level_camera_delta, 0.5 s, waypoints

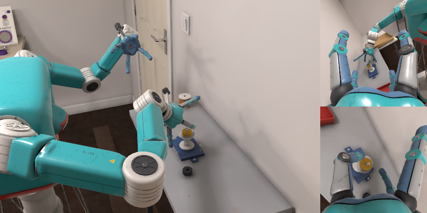R 70 589 884, 58 65 49, 63 2 -77, 48, tips 0 -34 123, 96 0 109, 0 28 122, -96 0 108. L -123 402 1084, 16 7 -99, -94 -30 -17, 126, tips 0 73 123, 73 0 123, 0 -73 123, -73 0 123. Base. Camera 711, -2 51 86, 100 4 0

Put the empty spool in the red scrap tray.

R501529502500500500501t500503500i500500501m500503501r501500501 L500500500 B500500500
